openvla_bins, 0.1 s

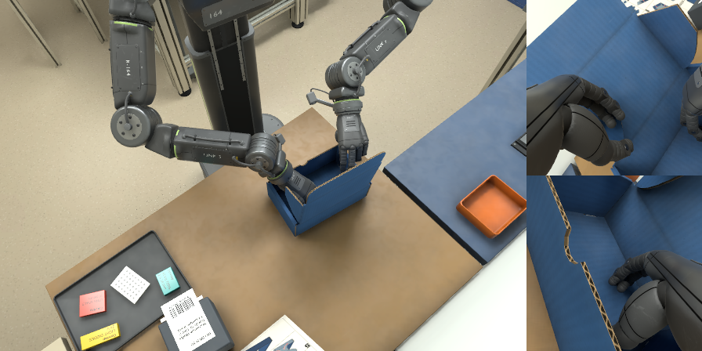R 101 57 1013, 7 48 87, 90 35 -26, 55, tips 12 6 104, 20 73 105, 5 74 105, -8 34 56, -18 33 50. L 189 -27 910, 8 76 64, -4 -64 77, 22, tips 13 -22 104, 20 -57 105, 5 -56 105, -8 -34 55, -18 -33 50. Base. Camera 938, -6 -47 -88

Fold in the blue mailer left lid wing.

128 128 128 128 128 128 162 128 128 128 128 128 128 128 128 128 128 128 128 128 128 128 129 131 127 128 128 128 70 128 128 128 128 128 128 128 128 128 128 128 128 128 128 128 128 128 128
